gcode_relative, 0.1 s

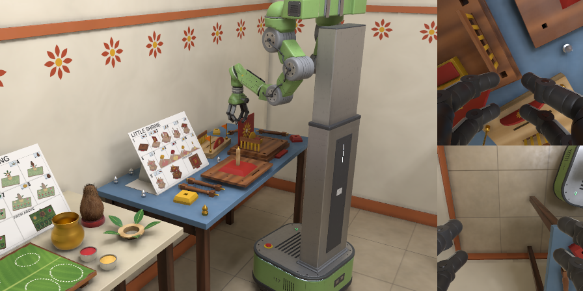R 180 -564 266, 0 0 -100, -26 97 0, 93, tips 18 -55 147, 18 55 147, -18 54 147, -18 -54 147. L 360 153 206, 0 -2 -100, 23 97 -2, 20, tips 19 18 147, 18 -18 146, -18 -18 147, -18 18 147. Base. Camera -1185 1826 895, 67 -66 -34, -70 -71 0

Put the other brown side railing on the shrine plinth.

T1 G91 G1 X0.0 Y0.0 Z0.0 A0.0 B0.0 C0.0 S94.0
T2 G91 G1 X22.4 Y11.3 Z0.5 A-0.1 B0.0 C-4.5 S20.5
